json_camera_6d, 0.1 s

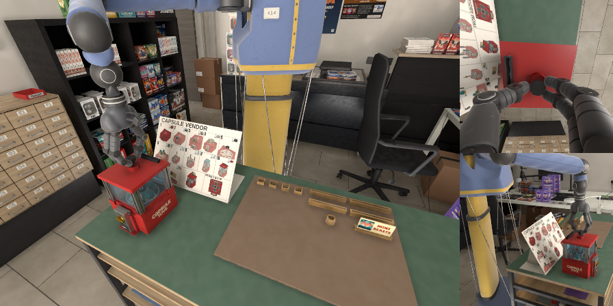R -331 10 698, -1 85 53, -48 46 -75, 25, tips 0 -24 176, 15 24 178, -15 23 178. Base. Camera 650, -2 -84 -55
{"arm": {"position": [-0.331, 0.010, 0.698], "rotation": [0.878, 0.259, -0.402, -0.479, 0.463, -0.746], "gripper": 0.025, "thumb": [0.000, -0.024, 0.176], "index": [0.015, 0.024, 0.178], "middle": [-0.015, 0.023, 0.178]}, "base": [0.000, 0.000, 0.000]}

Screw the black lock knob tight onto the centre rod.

{"arm": {"position": [-0.332, 0.011, 0.698], "rotation": [0.990, 0.067, -0.126, -0.142, 0.519, -0.843], "gripper": 0.030, "thumb": [0.000, -0.026, 0.176], "index": [0.015, 0.026, 0.178], "middle": [-0.015, 0.025, 0.178]}, "base": [0.000, 0.000, 0.000]}
